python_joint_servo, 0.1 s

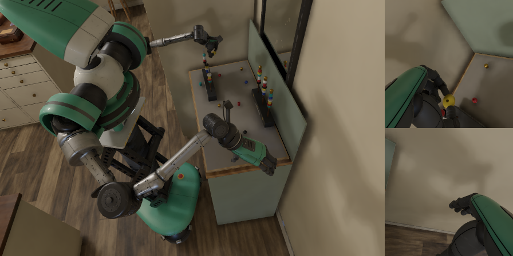R joints 70 41 -57 95 -131 83 -136, 578 -173 1158, 0 0 -100, 100 0 0, 96, tips 15 -12 123, 21 106 124, 4 106 125, -13 107 122, -28 104 102. L joints -28 48 34 121 19 -96 73, 309 559 1027, 2 3 -100, -23 -97 -3, 10, tips 17 -28 106, 18 -62 108, 7 -44 69, -10 -41 61, -21 -40 56. Torso joints 393. Base. Camera 580 -575 1865, -25 57 -78, 96 23 -14
right.servo_j([1.224, 0.723, -0.996, 1.662, -2.279, 1.451, -2.378])
right.gripper.move(0.096)
right.move_thumb(0.015, -0.012, 0.123)
right.move_index(0.021, 0.106, 0.124)
right.move_middle(0.004, 0.106, 0.125)
right.move_ring(-0.013, 0.107, 0.122)
right.move_little(-0.028, 0.104, 0.102)
left.servo_j([-0.489, 0.833, 0.594, 2.107, 0.325, -1.670, 1.273])
left.gripper.move(0.010)
left.move_thumb(0.017, -0.028, 0.106)
left.move_index(0.018, -0.062, 0.108)
left.move_middle(0.007, -0.044, 0.069)
left.move_ring(-0.010, -0.041, 0.061)
left.move_little(-0.021, -0.040, 0.056)
torso.move(0.393)
base.move(0.000, 0.000, 0.000)

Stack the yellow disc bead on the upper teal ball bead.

right.servo_j([1.224, 0.723, -0.996, 1.662, -2.280, 1.451, -2.377])
left.servo_j([-0.586, 0.755, 0.782, 2.146, 0.349, -1.667, 1.162])
left.gripper.move(0.009)
left.move_index(0.018, -0.060, 0.107)
left.move_middle(0.007, -0.044, 0.070)
left.move_ring(-0.011, -0.041, 0.061)
left.move_little(-0.021, -0.040, 0.055)
